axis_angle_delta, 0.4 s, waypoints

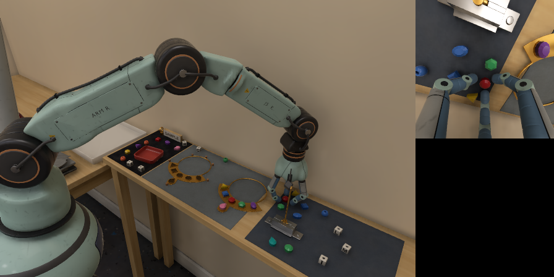R 604 -151 14, 1 0 -100, -25 97 0, 31, tips 0 -24 146, 20 12 146, -20 12 146. Camera 93 -640 608, 39 77 -50, 89 -45 0

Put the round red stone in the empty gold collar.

position: 0.0 0.0 -0.4; rotation: 0.84 0.54 -0.06 0.2; gripper: 1.9; thumb: 0.0 0.8 0.1; index: -0.5 -0.4 0.1; middle: 0.6 -0.4 0.1
